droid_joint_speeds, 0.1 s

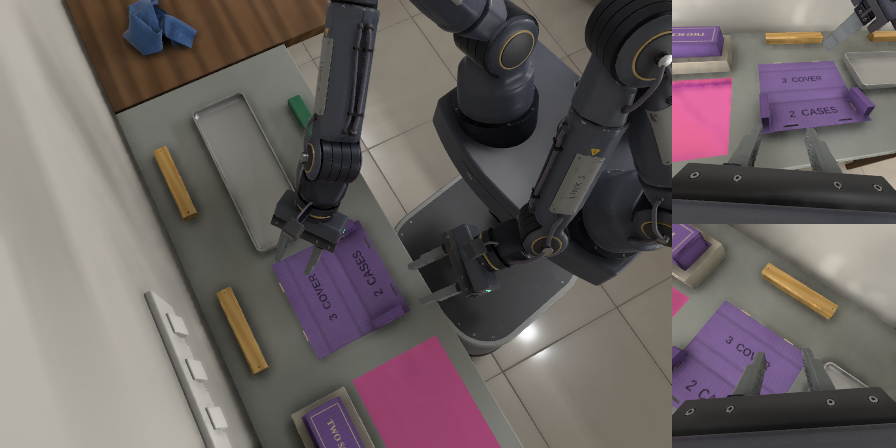R joints 10 36 24 107 -73 27 35, 553 -135 91, 49 15 -86, 45 -89 11, 44. L joints -72 56 -50 142 -13 -43 32, 404 28 73, 70 -30 -64, -40 -92 0, 52. Torso joints 530. Base. Camera 678 135 1021, -22 -28 -93, -78 62 0

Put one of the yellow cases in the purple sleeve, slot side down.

[0.41, 0.41, 0.52, -0.63, 0.54, 0.29, -1.63, 0.60, 0.00, 0.00, 0.00, 0.00, 0.00, 0.00, 0.00, 0.52, 0.000, 0.000, 0.000, 0.00]
